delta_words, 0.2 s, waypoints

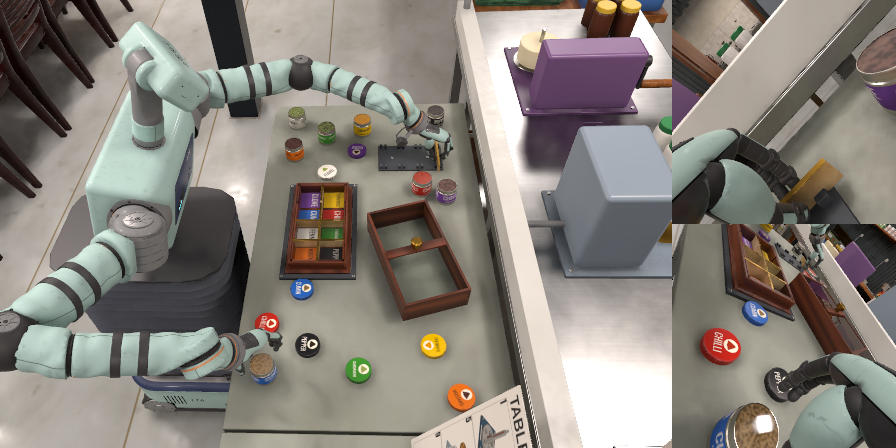R -207 992 489, 0 100 0, 73 0 68, 68, tips 13 -1 105, 20 79 105, 5 79 105. L 231 1045 1106, 11 99 0, -99 11 3, 6, tips 13 -28 104, 20 -46 105, 5 -49 105. Base. Camera 1873, -4 77 64, 100 5 0

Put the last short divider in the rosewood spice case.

R down 8 tipaway 0 close 1t500501500i500499500m500500500 L right 0 cw 1 close 6t500496500i500504500m500504500 B500501501
